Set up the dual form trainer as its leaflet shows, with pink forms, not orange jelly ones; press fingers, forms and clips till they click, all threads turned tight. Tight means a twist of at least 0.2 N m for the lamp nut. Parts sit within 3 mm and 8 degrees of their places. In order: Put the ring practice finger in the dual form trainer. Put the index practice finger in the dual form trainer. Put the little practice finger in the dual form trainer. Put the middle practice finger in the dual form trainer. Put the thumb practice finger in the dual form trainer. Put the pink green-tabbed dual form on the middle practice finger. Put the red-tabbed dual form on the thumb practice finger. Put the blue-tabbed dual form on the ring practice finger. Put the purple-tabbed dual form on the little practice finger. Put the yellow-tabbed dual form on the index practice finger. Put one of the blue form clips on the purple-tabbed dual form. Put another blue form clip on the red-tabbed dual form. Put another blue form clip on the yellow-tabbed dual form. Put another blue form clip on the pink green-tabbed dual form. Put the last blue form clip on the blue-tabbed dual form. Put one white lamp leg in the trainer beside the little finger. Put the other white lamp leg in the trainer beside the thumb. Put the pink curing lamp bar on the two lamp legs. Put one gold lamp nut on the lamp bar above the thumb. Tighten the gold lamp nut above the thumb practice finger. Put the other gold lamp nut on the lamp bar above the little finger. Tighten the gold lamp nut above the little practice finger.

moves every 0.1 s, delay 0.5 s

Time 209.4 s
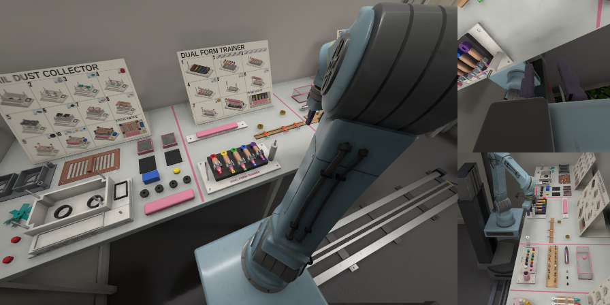C549 R571593364499600499599501513034e539519292

R517514507
R506509503
hold
R500501500
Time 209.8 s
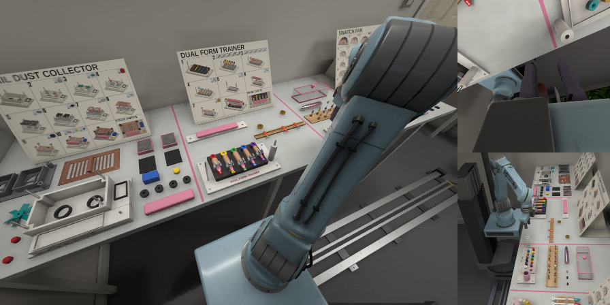C549 R596598374499600499599501513034e555526306

hold
hold
hold
hold
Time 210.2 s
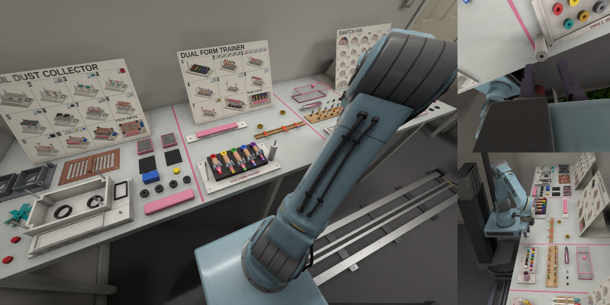C549 R605603378499600499599501514034e561530312

hold
R500504500
R499509500
R499516500
R500521500
R501522500
R501520500
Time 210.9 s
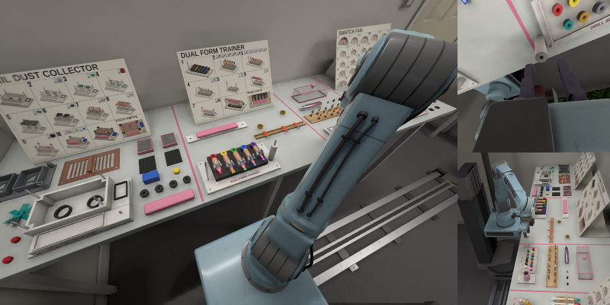C549 R605604378500600500599500513034e561530312

R501514500
R501509500
hold
R500501500
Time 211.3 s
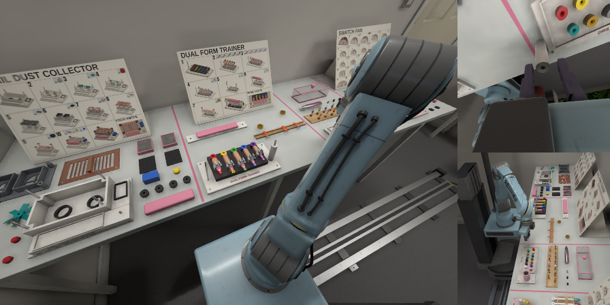C549 R605611377499600499599501513034e562531313

R500500500500500500480
hold
hold
hold
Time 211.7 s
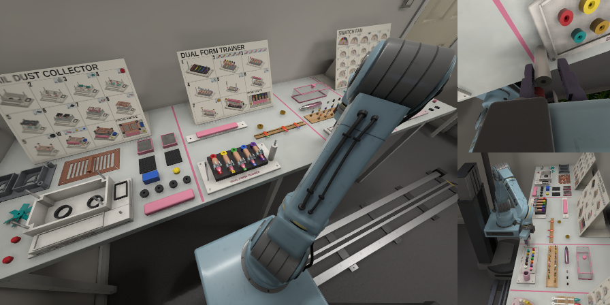C549 R606617377499600499599501513034e564532315

hold
hold
hold
R500500500500500500490
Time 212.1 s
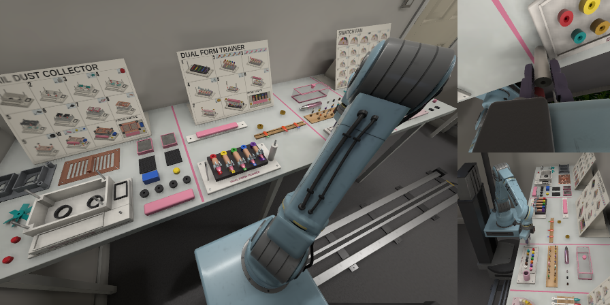C549 R606617377499600499599501513021e564532315

hold
hold
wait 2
R499494500
R498488499
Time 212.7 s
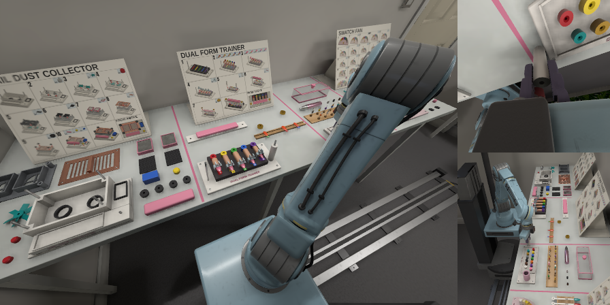C549 R606617377499600499599501513020e564532315

R490482496
R479480492
R465477487
R455476482
R449476479
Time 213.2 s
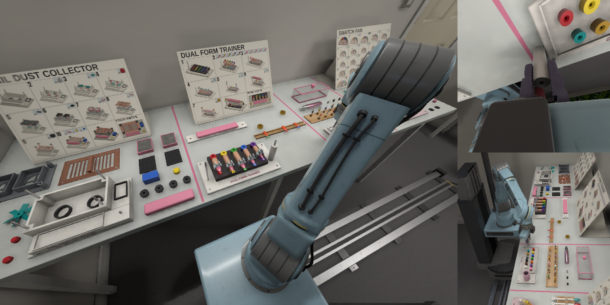C549 R605616377499600499599501513020e564532315

R446478478
R444479478
R443480478
R443481477
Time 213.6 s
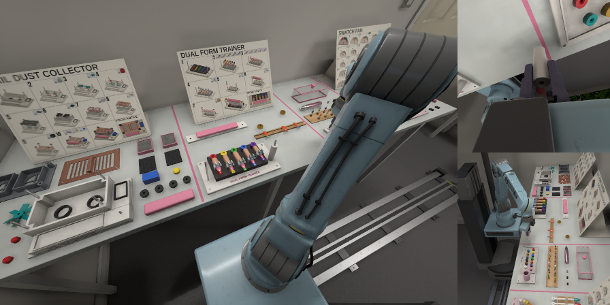C549 R597607374500600500599500513020e556527308

R443482477
R443483477
R442484477
R442484477e479501468
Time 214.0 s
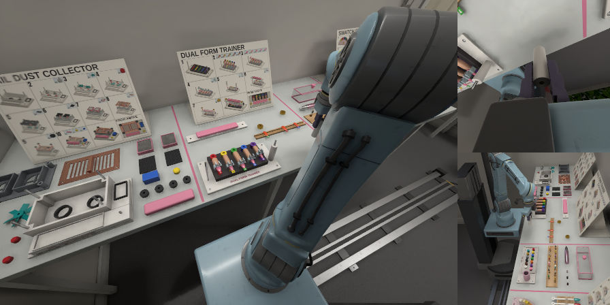C549 R573597365500600500599500513020e541520294

R442486478e481503471
R441487478e485504473
R441487477e489504475
R442489477e491504479
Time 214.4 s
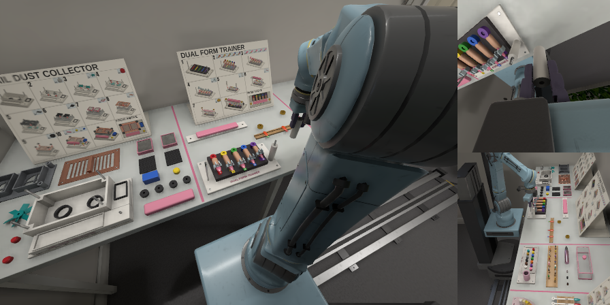C549 R549589355500600500599500513020e529518277

R441491477e493504483
R440493477e494503487
R443496478e495502492
R450501481
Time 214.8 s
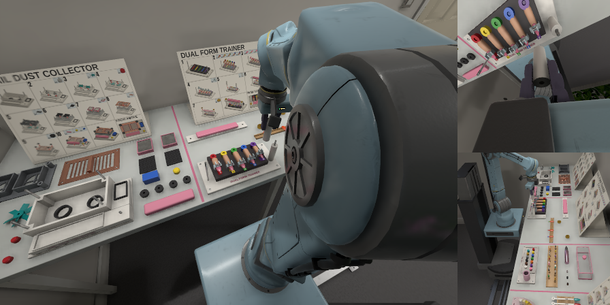C549 R523583345500600500599500513020e521519263

R460506484
R475510491
R488511496
R496506499
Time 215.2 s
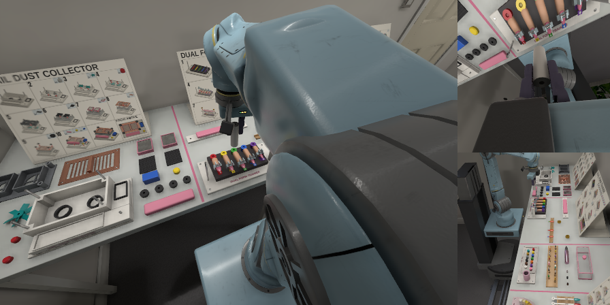C549 R498578334500600500599500513020e518521255

hold
hold
hold
hold
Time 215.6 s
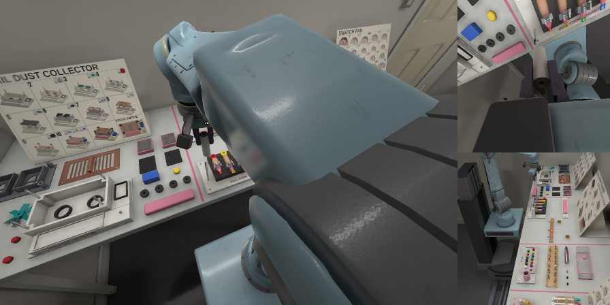C549 R481581327500600500599500513020e517521254

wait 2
R500507500
R500513501
R500513501
R500511500
R500509500
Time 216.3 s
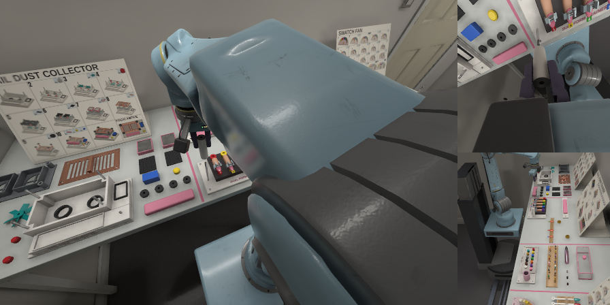C549 R480582327500600499599500513020e517521255

R500506500
R500504500
R500504500
hold
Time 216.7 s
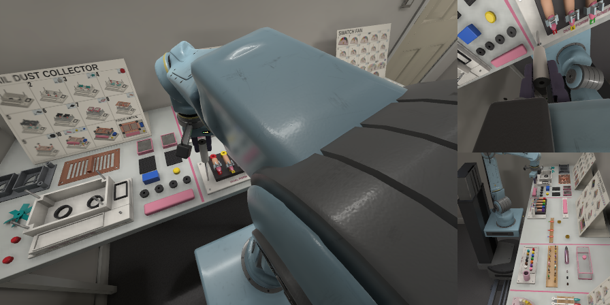C549 R480587327500600499599501513020e517521256

hold
hold
R500505500
R500510500
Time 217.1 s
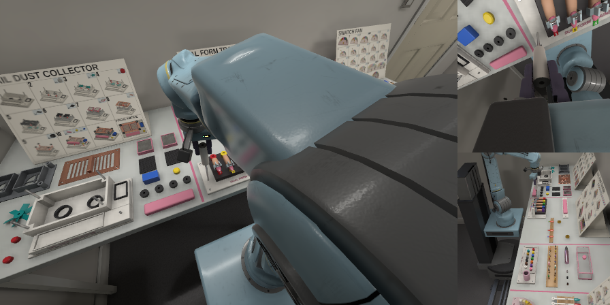C549 R480590327500600499599500513020e517520256

R500512500
R500511500
R500507500
hold
hold
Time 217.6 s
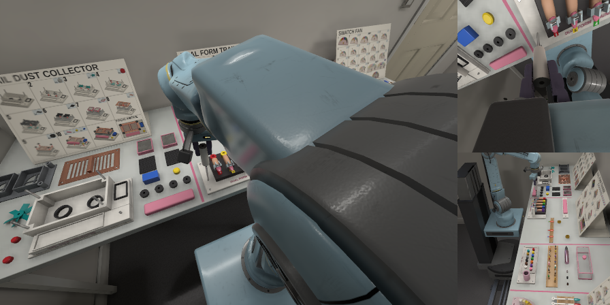C549 R480591327500600499599500513020e517520257

R500504500
R500502500
hold
R501502501
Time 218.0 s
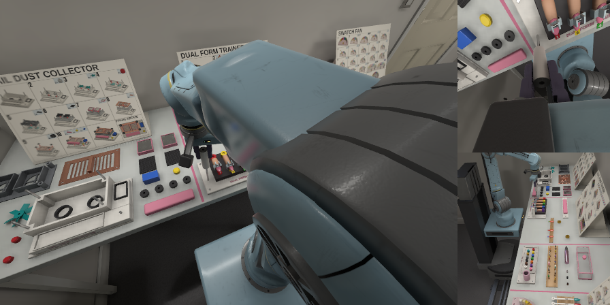C549 R480594327500600500599500513020e517520258

hold
R500502501
R499502501
hold
R499502500
hold
R499502499
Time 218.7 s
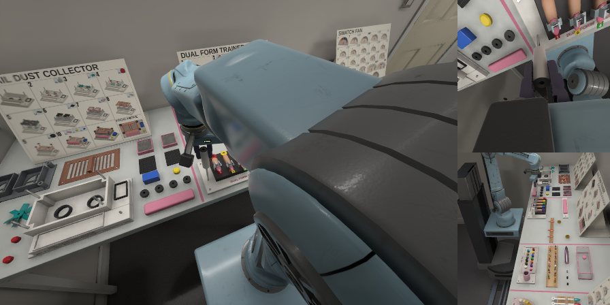C549 R480594327499600499599501513020e517520258

R500502499
hold
R501502500
hold
R501502501
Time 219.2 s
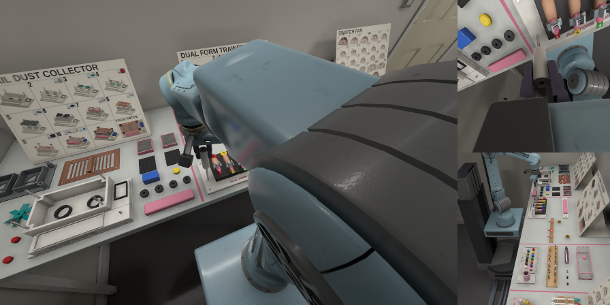C549 R480594327500600499599500513020e517520258

R500504501
R500506500
R500507500e497501500
hold
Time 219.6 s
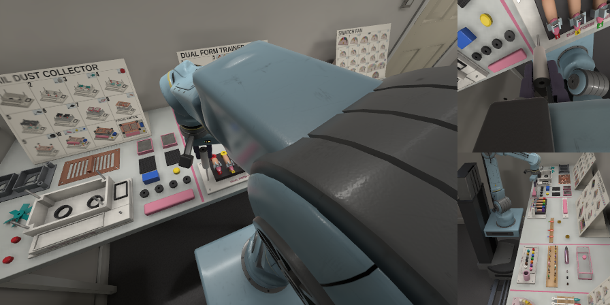C549 R480594327500600500599500513020e517520258

hold
R500504500
R500502500
R501502501
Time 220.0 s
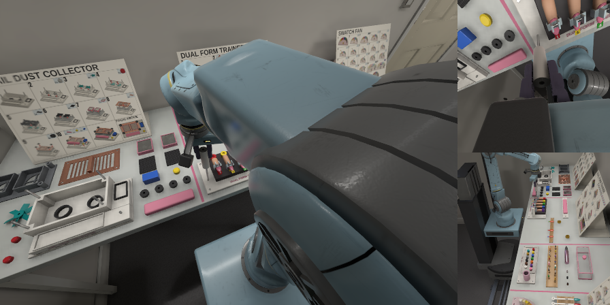C549 R480594327500600499599500513020e517520258

hold
hold
R500502502
R499502502
R499502501
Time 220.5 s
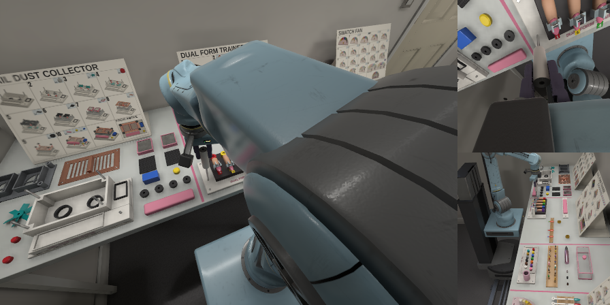C549 R480594327500600499599500513020e516520258

R499501500
R499500500
R499500499
R500500499
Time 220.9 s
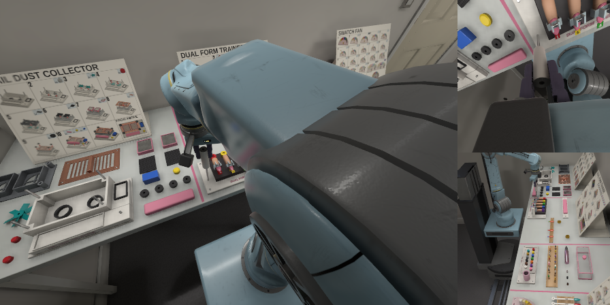C549 R480594327500600499599500513020e516520258

R501499500
R502500500
R502500501
R501500502
